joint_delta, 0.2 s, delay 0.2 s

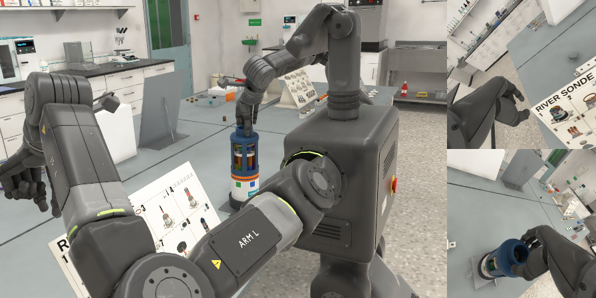R joints 147 49 -121 130 90 -96 117, 381 -247 278, 1 1 -100, 69 -72 0, 48, tips 15 16 124, 21 79 126, 3 79 126, -13 72 121, -28 75 109. L joints 141 89 -101 111 90 -90 22, 381 440 332, 0 0 -100, -100 0 0, 9, tips 15 -30 124, 15 -65 125, 6 -43 74, -10 -40 66, -22 -39 60. Torso joints 262. Base. Camera -161 747 626, 50 -80 -34, -85 -52 -3

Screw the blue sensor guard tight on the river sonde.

R488456497466541458600485t507532492i499481496m500489497r500500500l500500500 Lt500500500i500500500m500499500r500500500l500500500 B500500500
